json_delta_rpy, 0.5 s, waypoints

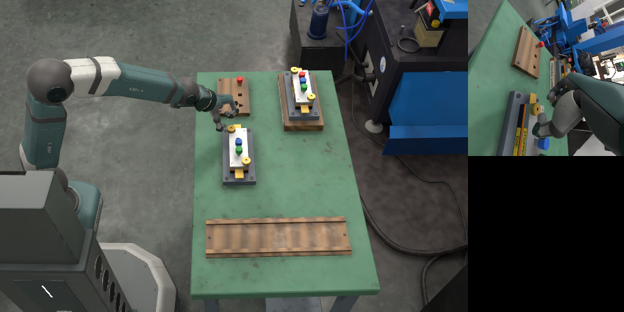R 329 -485 91, -21 -33 -92, 84 -54 0, 20, tips 16 22 106, 17 72 107, 6 44 74. Base. Camera -611 -500 1171, 60 0 -80, 1 -100 1

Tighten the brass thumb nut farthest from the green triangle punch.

{"arm": {"position": {"x": -4.7, "y": -10.3, "z": -33.9}, "rotation": {"roll": -1.6, "pitch": 0.5, "yaw": 0.7}, "grip": 0.22, "thumb": {"thumb_x": -0.6, "thumb_y": -0.2, "thumb_z": -0.3}, "index": {"index_x": -0.2, "index_y": 0.5, "index_z": -0.2}, "middle": {"middle_x": 0.0, "middle_y": 0.1, "middle_z": -0.6}}, "base": {"forward": -0.1, "left": 0.0, "turn_left": 0.0}}
